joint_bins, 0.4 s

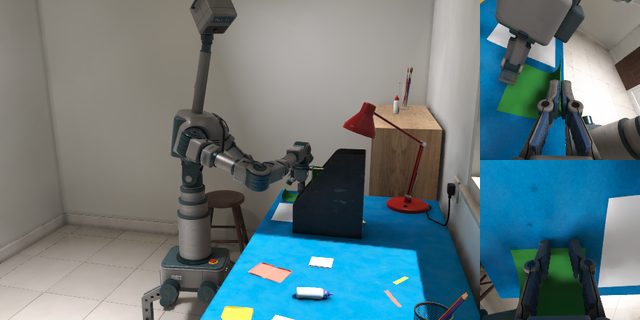R joints 81 29 -71 97 -106 100 73, 530 -102 16, 1 1 -100, -17 -99 -1, 26. L joints 45 12 -25 90 -84 90 -32, 477 -35 67, -31 -90 -31, -87 14 48, 1. Torso joints 208. Base. Camera 538 -2070 693, -14 96 -25, 99 14 -2

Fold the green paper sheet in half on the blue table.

128 128 128 128 128 128 128 70 138 123 122 99 141 138 165 0 128 128 128 128
